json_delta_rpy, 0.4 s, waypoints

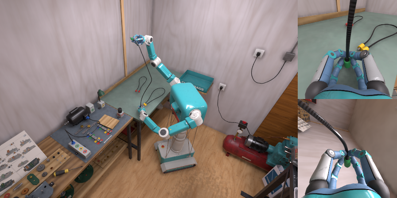R 501 -269 1641, 74 63 23, 15 -49 86, 14, tips 0 -11 121, 9 0 122, 0 17 124, -18 0 123. L 460 -184 909, -5 -96 -27, -71 -16 68, 15, tips 0 10 121, 10 0 121, 0 -18 124, -17 0 124. Base. Camera 745 1172 2226, -20 -73 -65, -97 24 4

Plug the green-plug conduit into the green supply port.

{"right": {"position": {"x": -0.1, "y": 0.1, "z": 0.2}, "grip": 0.00, "thumb": {"thumb_x": 0.0, "thumb_y": 20.8, "thumb_z": -14.0}, "index": {"index_x": -27.7, "index_y": 0.0, "index_z": -23.1}, "middle": {"middle_x": 0.0, "middle_y": -37.4, "middle_z": -26.8}, "ring": {"ring_x": 35.9, "ring_y": 0.0, "ring_z": -25.8}}, "left": {"position": {"x": 0.0, "y": 0.0, "z": 0.1}, "grip": 0.00, "thumb": {"thumb_x": 0.0, "thumb_y": -20.1, "thumb_z": -13.6}, "index": {"index_x": -27.7, "index_y": 0.0, "index_z": -21.6}, "middle": {"middle_x": 0.0, "middle_y": 37.2, "middle_z": -26.5}, "ring": {"ring_x": 37.2, "ring_y": 0.0, "ring_z": -27.4}}}
